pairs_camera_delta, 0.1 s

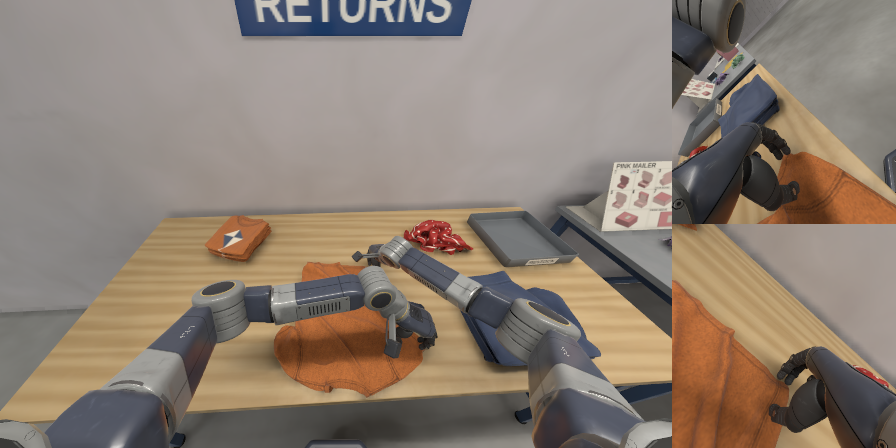R 138 161 819, 0 76 65, -9 -64 76, 36, tips 15 22 125, 24 73 126, 6 72 126, -10 40 66, -22 39 60. L 191 302 574, -1 76 65, -100 -4 4, 40, tips 15 -20 124, 23 -74 126, 6 -74 125, -10 -40 66, -21 -39 59. Base. Head 0 40. Camera 1505, 0 -76 -65

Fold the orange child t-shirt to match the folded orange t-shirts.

R: position x=+1 y=+4 z=+4 rotation rx=-0.1 ry=+0.4 rz=+0.4 thumb thumb_x=+0 thumb_y=+0 thumb_z=+0 index index_x=+0 index_y=+0 index_z=+0 middle middle_x=+0 middle_y=+0 middle_z=+0 ring ring_x=-1 ring_y=+0 ring_z=-1 little little_x=+0 little_y=+0 little_z=+0 | L: position x=+30 y=+8 z=+6 rotation rx=+0.4 ry=+1.8 rz=+1.0 grip=-1 thumb thumb_x=+0 thumb_y=+0 thumb_z=+0 middle middle_x=+0 middle_y=+0 middle_z=+0 ring ring_x=+0 ring_y=+0 ring_z=+0 little little_x=+0 little_y=+1 little_z=+0 | base forward=+0 left=+0 turn_left=+0.0
